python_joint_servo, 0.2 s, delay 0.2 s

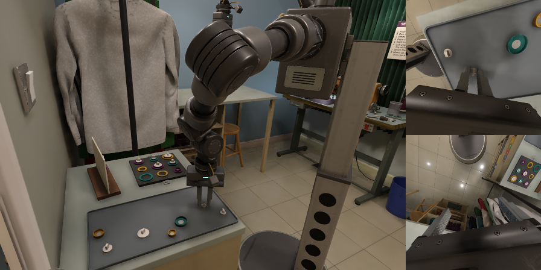R joints 153 -4 -135 100 -27 54 -160, 457 -24 488, 0 0 -100, 0 100 0, 110. L joints 57 84 -111 121 -42 -28 56, 224 491 23, 0 0 -100, 86 51 0, 18. Torso joints 898. Base. Camera -74 1021 504, 47 -80 -38, -85 -52 3
right.servo_j([2.673, -0.077, -2.362, 1.751, -0.475, 0.942, -2.792])
right.gripper.move(0.110)
left.servo_j([0.994, 1.472, -1.933, 2.110, -0.728, -0.480, 0.969])
left.gripper.move(0.018)
torso.move(0.898)
base.move(0.000, 0.000, 0.000)

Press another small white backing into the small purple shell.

right.servo_j([2.672, -0.078, -2.363, 1.750, -0.475, 0.943, -2.793])
left.servo_j([0.993, 1.470, -1.933, 2.104, -0.724, -0.477, 0.965])
left.gripper.move(0.000)
base.move(0.000, 0.000, -0.001)
